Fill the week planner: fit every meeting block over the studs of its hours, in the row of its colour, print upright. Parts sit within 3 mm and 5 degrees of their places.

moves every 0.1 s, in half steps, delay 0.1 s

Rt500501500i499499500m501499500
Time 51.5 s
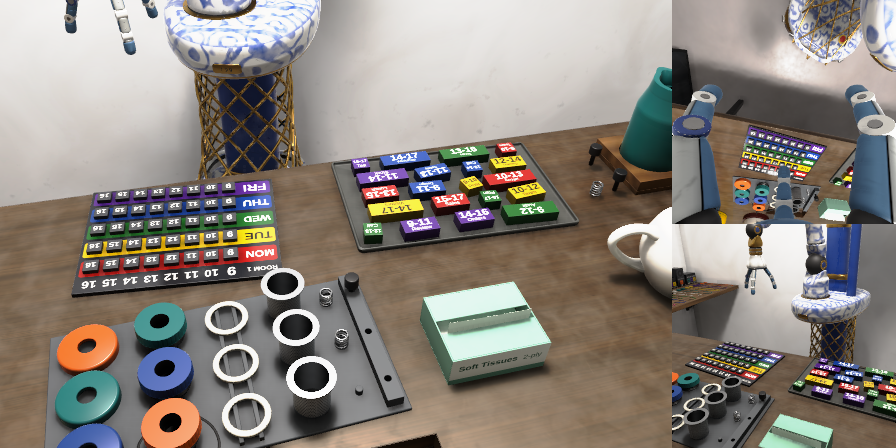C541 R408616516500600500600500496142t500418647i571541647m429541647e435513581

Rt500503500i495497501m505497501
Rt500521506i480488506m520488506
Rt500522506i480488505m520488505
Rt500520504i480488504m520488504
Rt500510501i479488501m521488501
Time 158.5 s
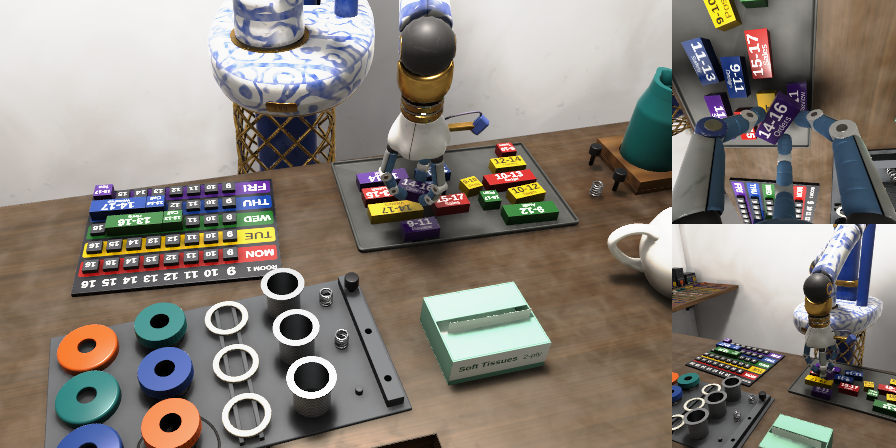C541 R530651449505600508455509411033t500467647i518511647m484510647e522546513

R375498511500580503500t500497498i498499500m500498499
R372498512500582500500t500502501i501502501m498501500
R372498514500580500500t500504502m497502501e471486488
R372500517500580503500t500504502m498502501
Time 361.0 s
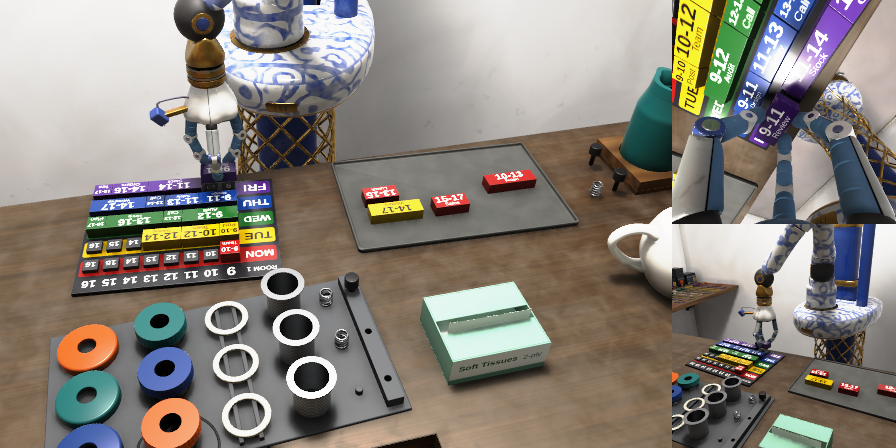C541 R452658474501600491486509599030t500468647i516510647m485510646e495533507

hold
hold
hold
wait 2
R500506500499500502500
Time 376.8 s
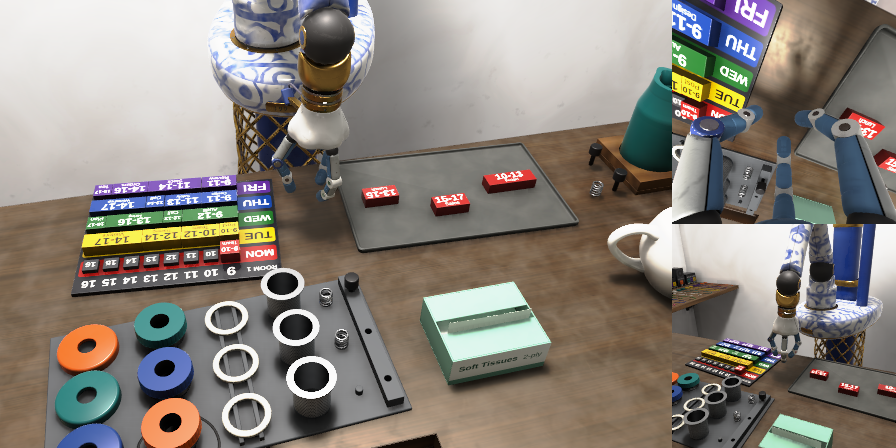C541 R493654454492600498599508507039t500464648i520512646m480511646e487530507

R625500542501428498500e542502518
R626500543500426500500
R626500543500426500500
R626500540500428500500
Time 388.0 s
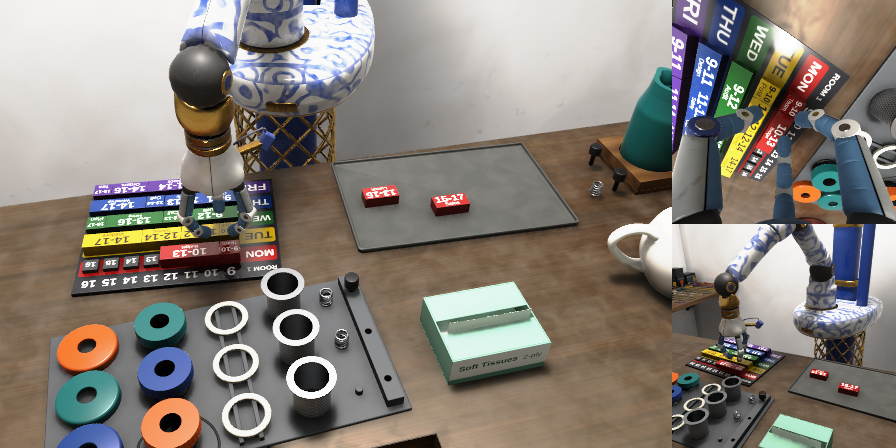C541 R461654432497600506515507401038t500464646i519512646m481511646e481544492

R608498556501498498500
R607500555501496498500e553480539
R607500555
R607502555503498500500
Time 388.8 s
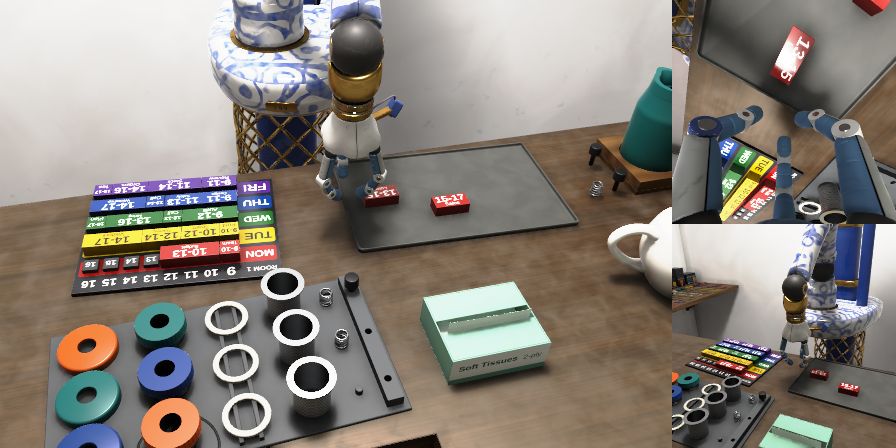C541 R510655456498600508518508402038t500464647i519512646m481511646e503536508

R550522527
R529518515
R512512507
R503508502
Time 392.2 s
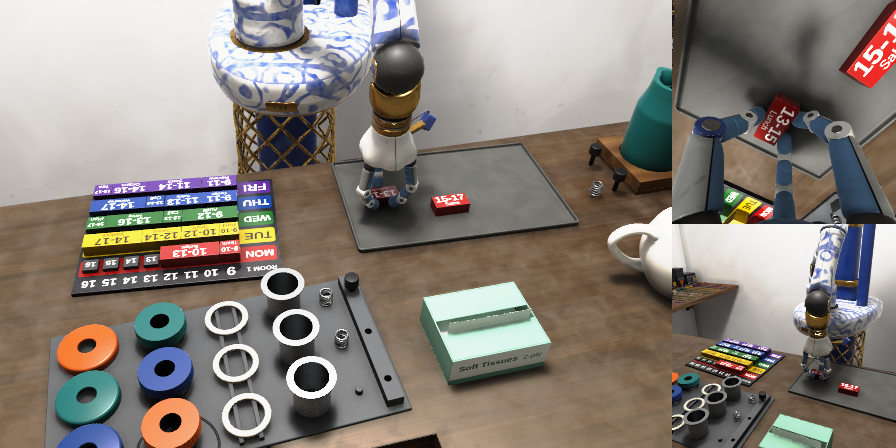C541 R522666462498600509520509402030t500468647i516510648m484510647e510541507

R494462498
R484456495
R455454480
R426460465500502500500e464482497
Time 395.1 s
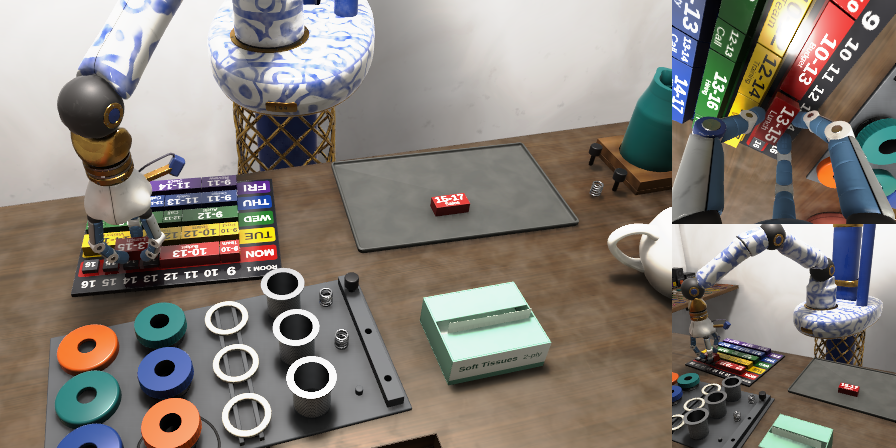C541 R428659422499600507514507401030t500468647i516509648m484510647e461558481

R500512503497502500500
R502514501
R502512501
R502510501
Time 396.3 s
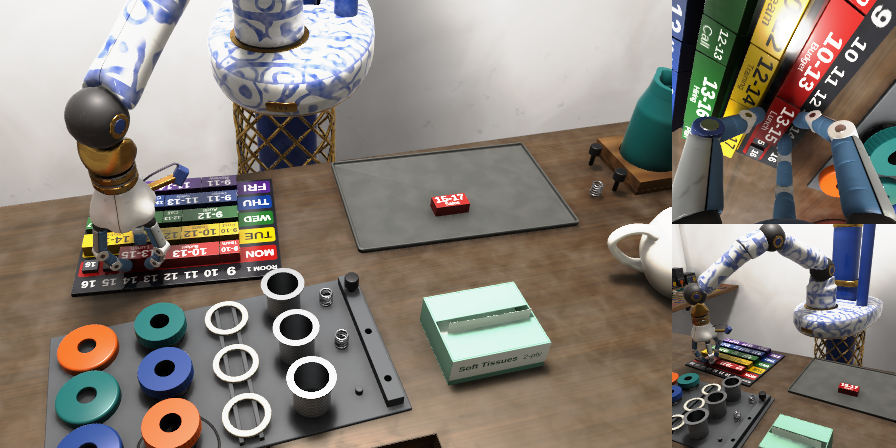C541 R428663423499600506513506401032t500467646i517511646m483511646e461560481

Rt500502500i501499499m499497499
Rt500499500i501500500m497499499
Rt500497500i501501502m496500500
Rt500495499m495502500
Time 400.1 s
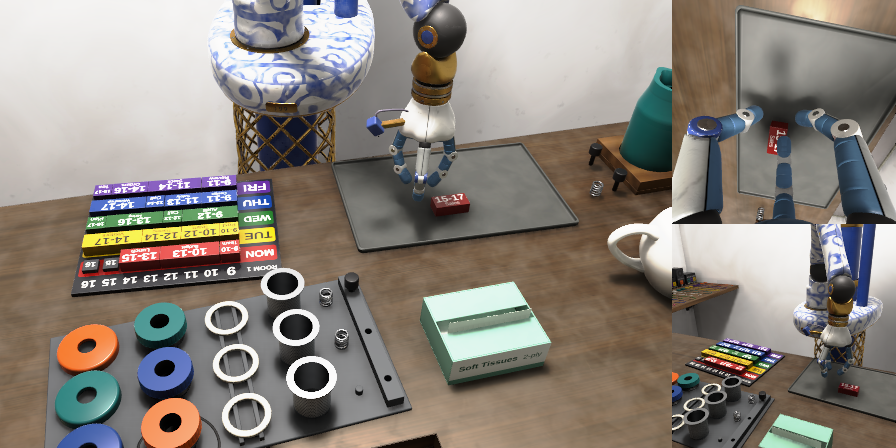C541 R539656460498600491508509599039t500464647i520512647m480512647e497536505

R555522520500458497500e523522490
R531518512500476497500
R512512504
R502508501500498500500
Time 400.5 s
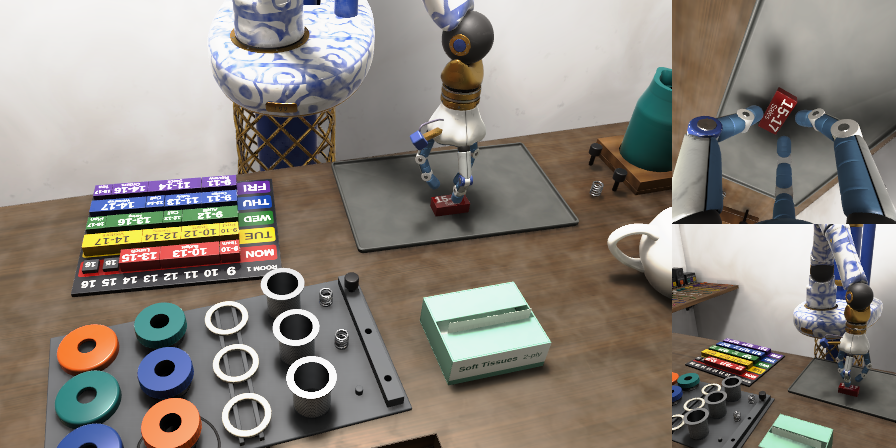C541 R550660463501600491480509598039t500464647i520512647m480512647e503541503

R500504500
hold
hold
hold
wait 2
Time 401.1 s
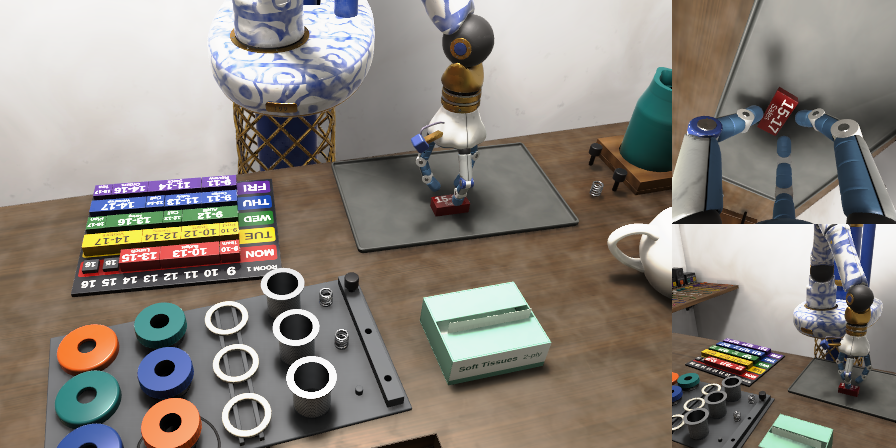C541 R550661463501600491480509598039t500464647i520512647m480512647e503542502

R497506500
R497514500
R500518500
R500516500
R500512500
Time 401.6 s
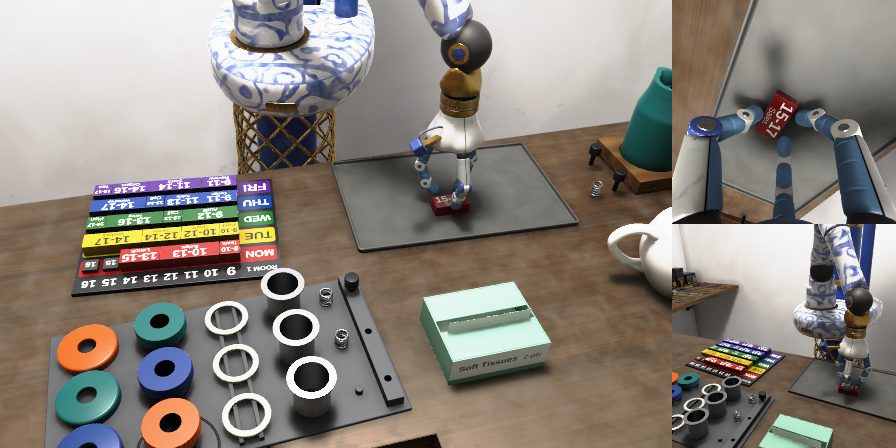C541 R550664463501600491480509598039t500464647i520512647m480512647e504543501

R500506500
R500504500
hold
hold
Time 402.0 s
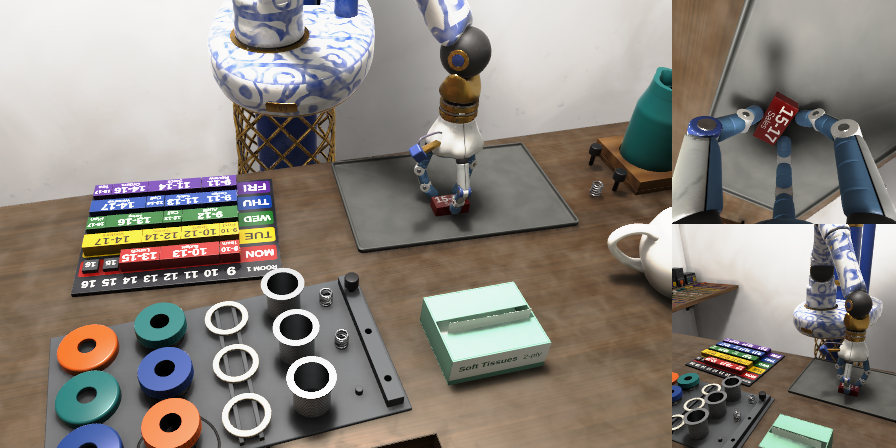C541 R550666463501600491480509598039t500464647i520512647m480512647e505544501

hold
Rt500504500i496498499m503498500
hold
Rt500503500i497498500m503498500
Rt500502500m503498500
Rt500503500i498498500m504498499
Ri497497500m504497499
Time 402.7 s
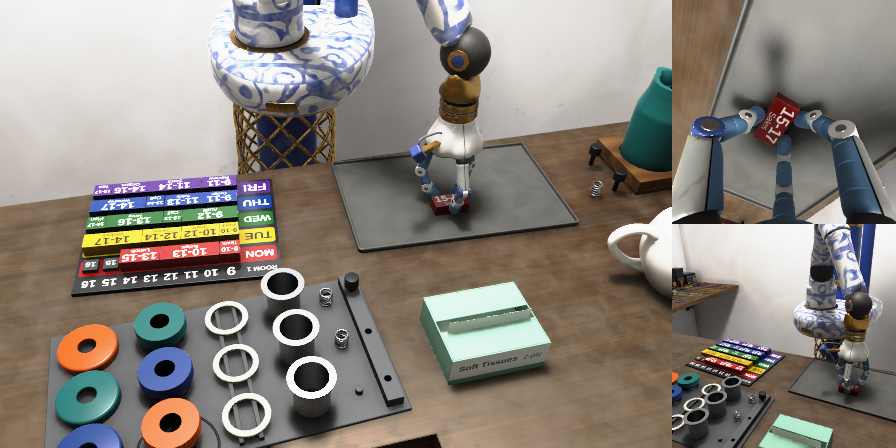C541 R550666463501600491480509598033t500467647i517511647m483510647e505544501

Rt500504499i497496499m504497498
Rt500505498i497496498m503496498
Rt500506498m502496498
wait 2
R500488500
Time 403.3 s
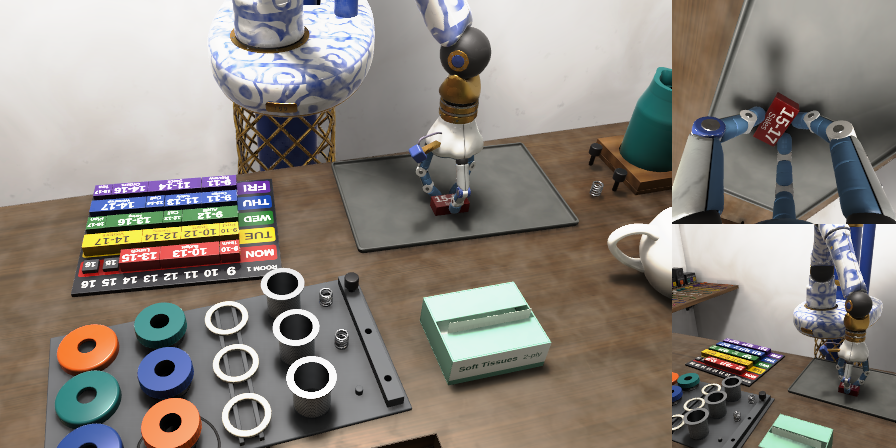C541 R550666463501600491480509598030t500468647i516509647m485509646e505544501

R499474502500502500500
R493462499500506500500
R481454492500512500500
R449454481500534500500
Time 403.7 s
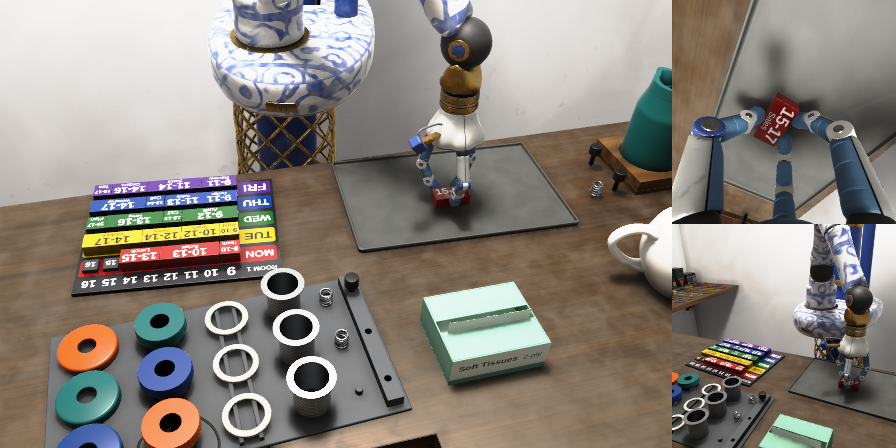C541 R550661463501600491482509598030t500468647i516509647m485509646e503541502

R417460470500556500500
R390470462500574500500
R375480456502586501500
R369490454502590501500
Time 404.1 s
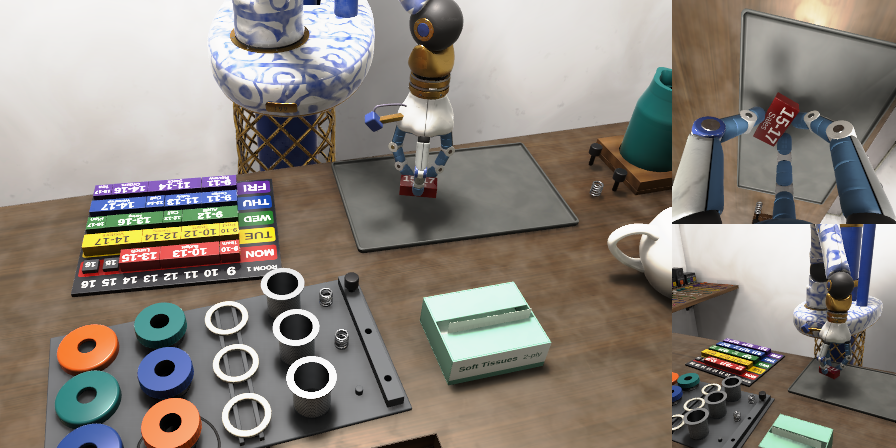C541 R532652458498600491521509597030t500468647i516509647m485509646e494533506

R366494454500590500500
R368496455500588500500e473498492
R368498455500588503500e477506484
R370500455500590503500e472512478
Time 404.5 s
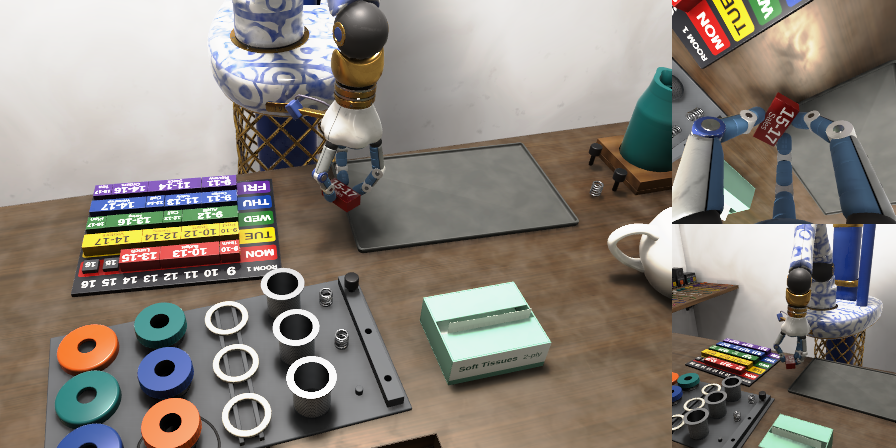C541 R502651448494600495579508561030t500468647i516509647m485509646e486531506

R369500454500590500500e468518473
R368500455500588500500
R368500455500588503500
R369500454500588503500
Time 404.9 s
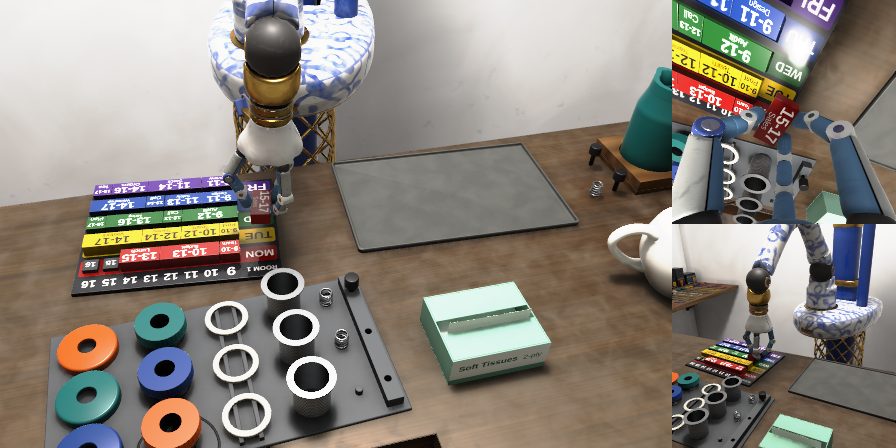C541 R473651439492600501600508496030t500468647i516509647m485509646e478535500

R369500454499588502500
R368504455499588502500
R366508454499588502500
R374516457499584502500
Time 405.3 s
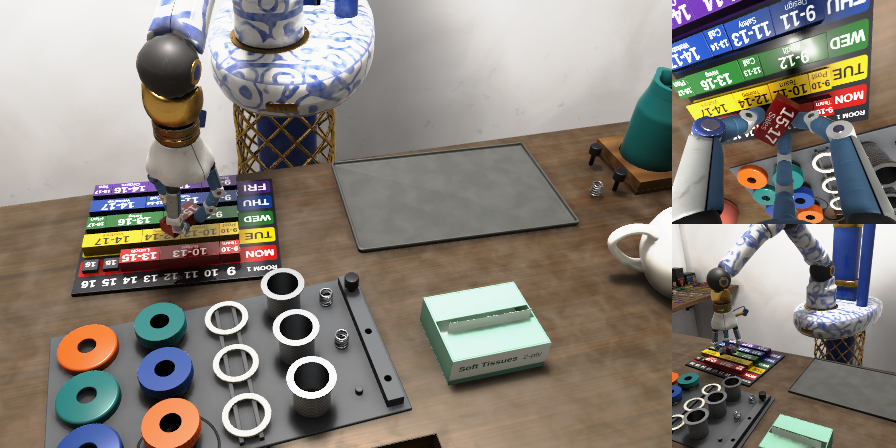C541 R443651430494600506574509433030t500468647i516509647m485509646e468544490

R387522463499576502500
R411526471497560500500
R438524479497542500500
R464518487499524502500
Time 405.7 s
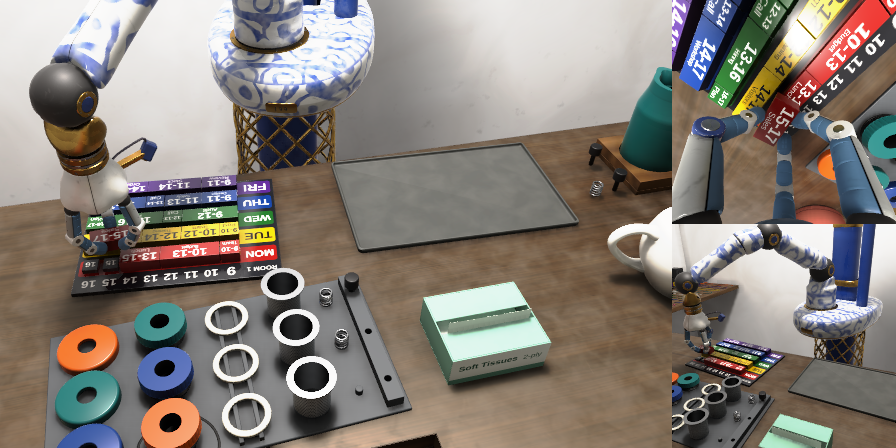C541 R420655423497600509530509405030t500468647i516509647m485509646e455560482

R485514493499510502500
R497508498
R500504500
hold
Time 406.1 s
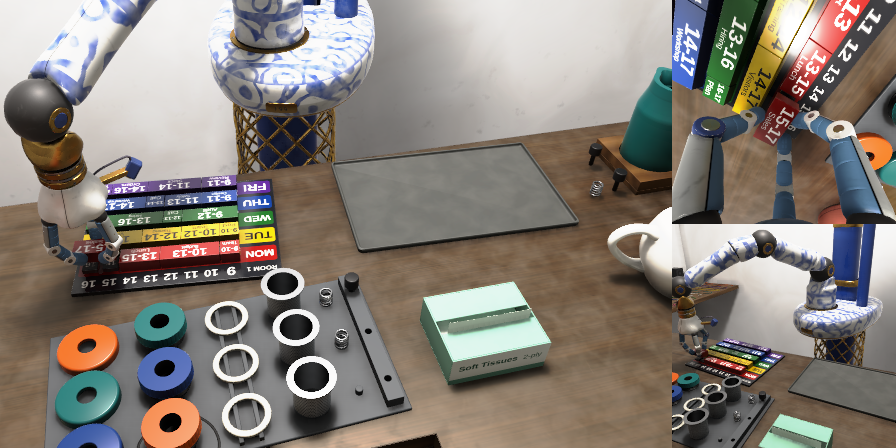C541 R413659421499600509514509401030t500468647i516509647m485509646e452565480

hold
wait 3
R500506500
R502514501
R502516501
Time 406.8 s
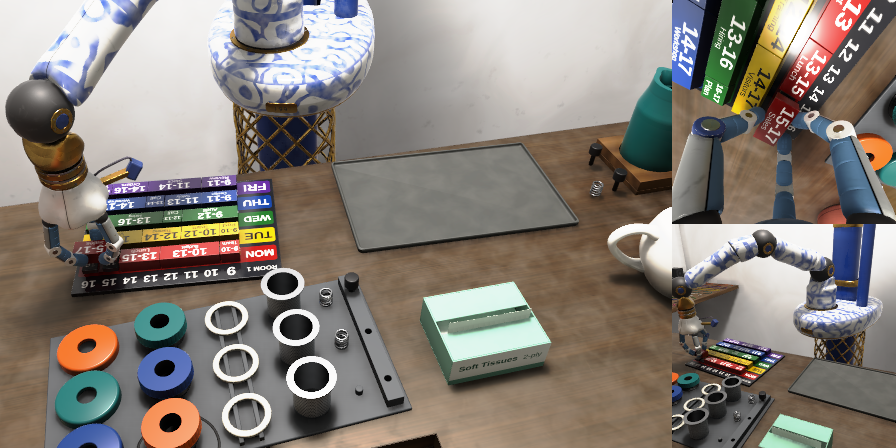C541 R413659420498600508514509401030t500468647i516509647m485509646e452566480

R503512500
R503510500
R500508500
R500506500
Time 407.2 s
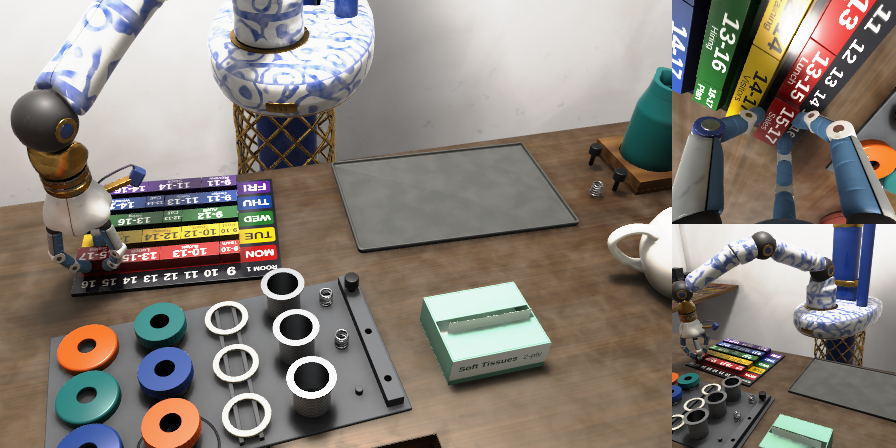C541 R414663421498600508514509401030t500468647i516509647m485509646e452567480

R500504500
hold
hold
hold
Rt500497500i506503500m495503500
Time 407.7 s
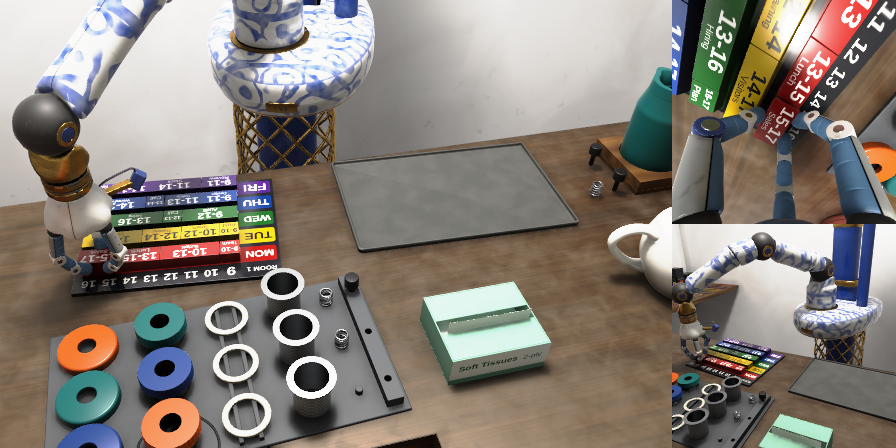C541 R413664420498600508514509401030t500468647i516509647m485509646e452568479

Rt500495500i506504499m494504499
R500500500503498500500t500494500i506503499m494503499
Rt500494500i503502500m496502500
R499500502500500500500i499500501m500500501
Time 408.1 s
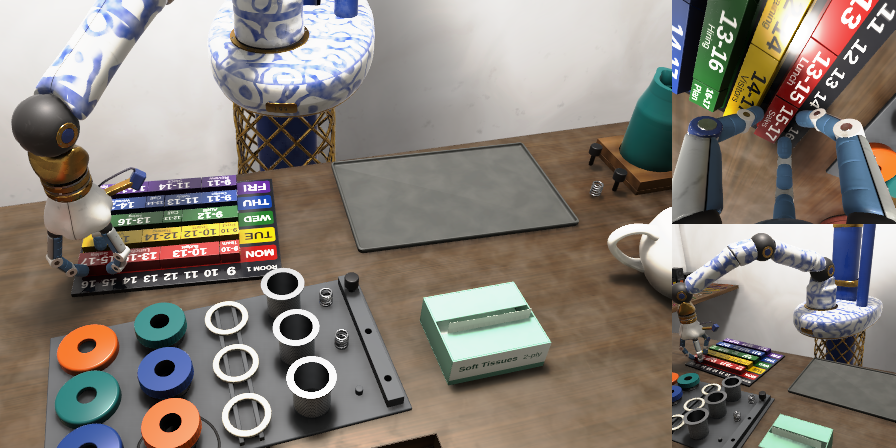C541 R414664420498600510515510402040t500465646i521513646m480513645e451568479

Rt500496501i498499501m502499501
Rt500498502
Rt500499503i498499500m502499500
Rt500500503i499499500
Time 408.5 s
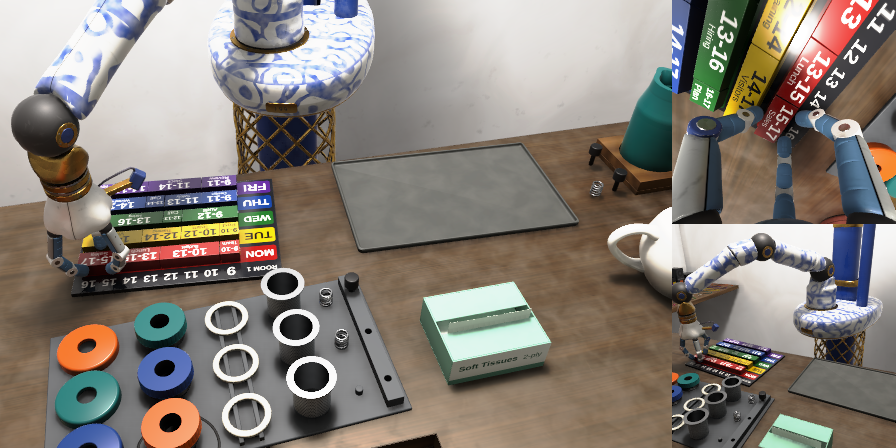C541 R413663420498600509515510402038t500465647i520512647m481512646e451568479

Rt500500502
hold
Rt500498499
Rt500496497
R500490500t500493497
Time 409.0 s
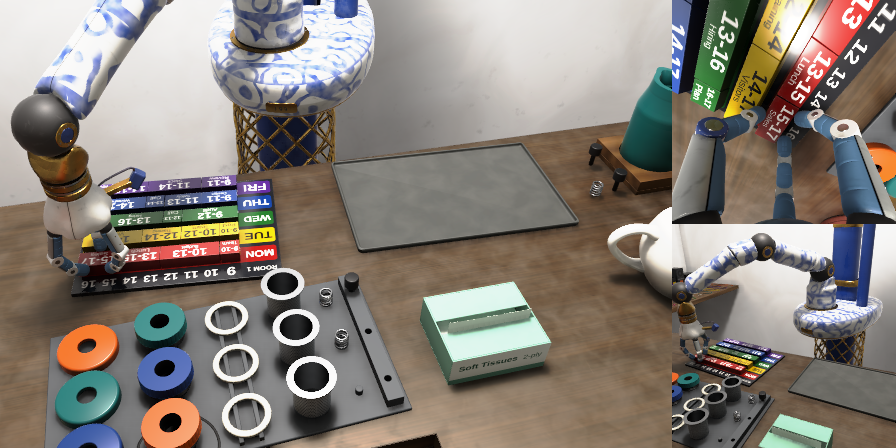C541 R413663421498600509515510402035t500467648i519511647m481512646e451568479

R500476500t500493496
R502462501t500498499
R502454501t500502501
R502452507t500503503i501500500m499500501
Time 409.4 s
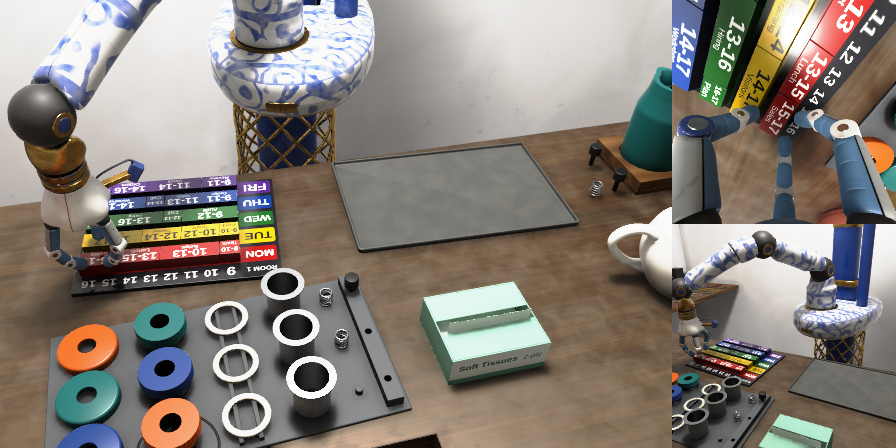C541 R413660421498600509515509402039t500461644i519511647m481512646e452565480

R503456512e514468511
R503472510m499500500
hold
hold
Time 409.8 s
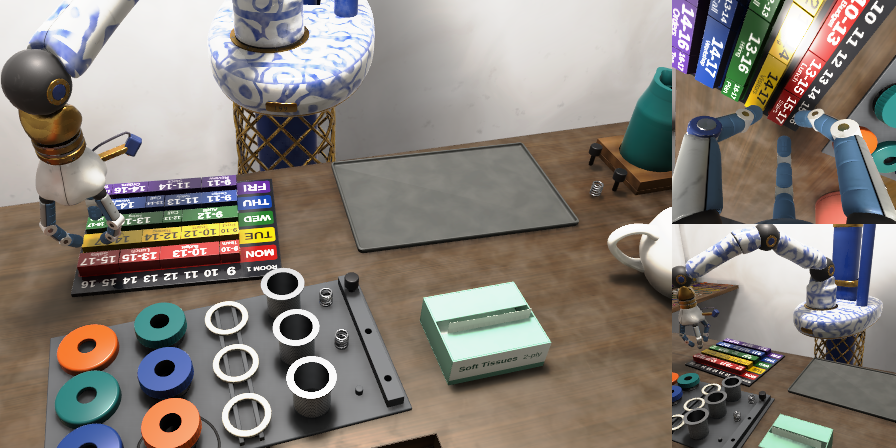C541 R414650422498600509515509402039t500464647i520511647m480512647e454559482

hold
hold
R503482510t500501500i510506500m490506500
R508464522t500496500i515509500m485509500
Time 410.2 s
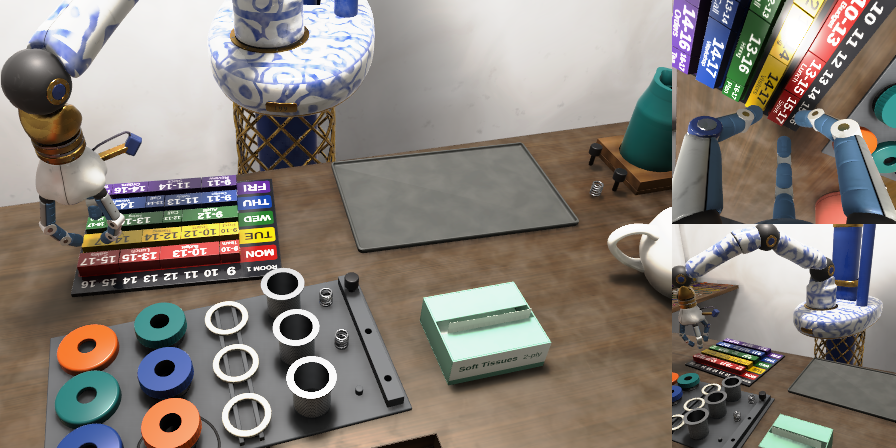C541 R414650422498600509515509402039t500464647i520511647m480512646e454559482

R515454537t500490500i518511500m482510500
R519450548t500485500i518510500m482510500
R523448558t500483500i517510500m483510500
R525448562t500482500i517509500m483510500
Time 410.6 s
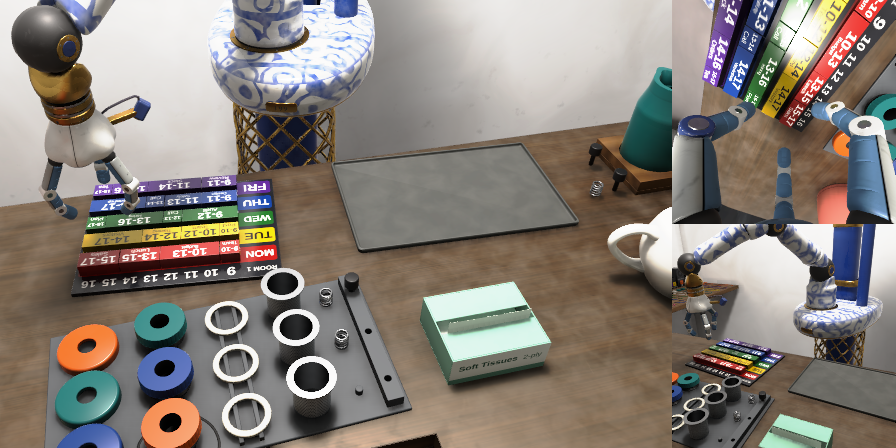C541 R418639432498600509515509401078t500452647i540523647m460523647e458548489

R525452562t500482500i516509500m483509500
R522458560t500482499i516509499m484509499
R518466552t500484500i516509500m484509500
R516476541t500486500i513508500m487508500
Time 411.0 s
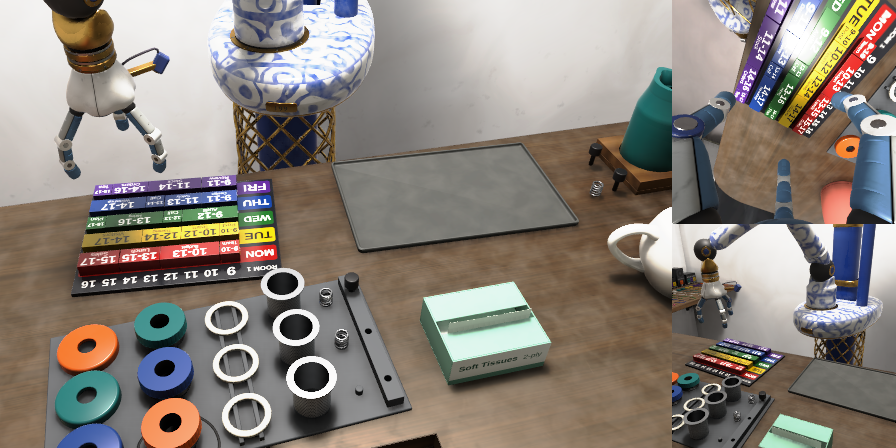C541 R423630445498600508515508401124t500429647i560535647m440535647e463534501

R511484529i508505500
R508488519
hold
R500498503
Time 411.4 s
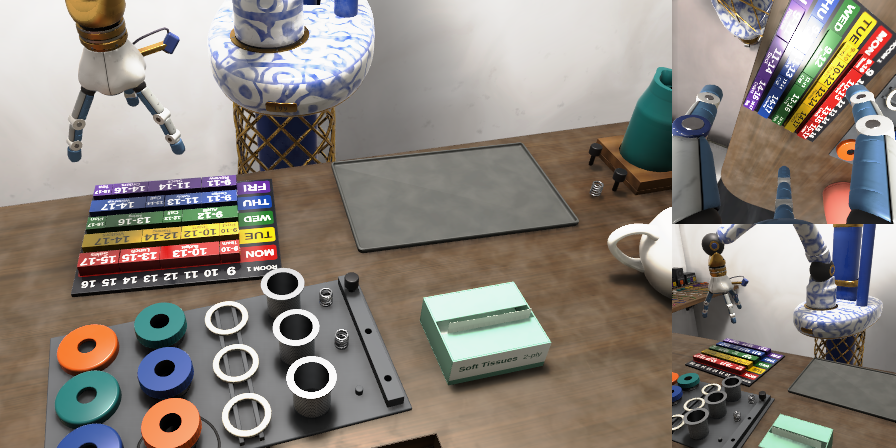C541 R426626451498600509515509401142t500418647i571541647m429541647e465528507

hold
hold
hold
hold
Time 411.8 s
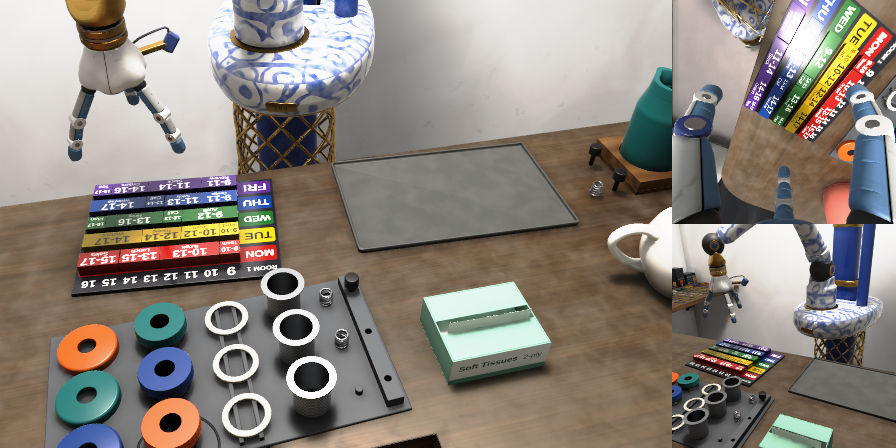C541 R426626451499600509515509402142t500418647i571541647m429541647e465528507

hold
hold
hold
hold
